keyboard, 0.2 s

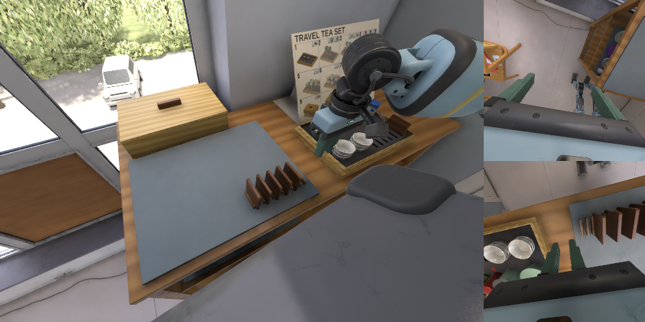R 211 330 307, 1 100 0, -89 1 -45, 19. L -487 148 8, 0 100 0, 87 0 50, 110. Base. Head -30 51. Camera 441, 0 78 63, 100 0 0

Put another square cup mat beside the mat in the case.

R> a39 f3 s21
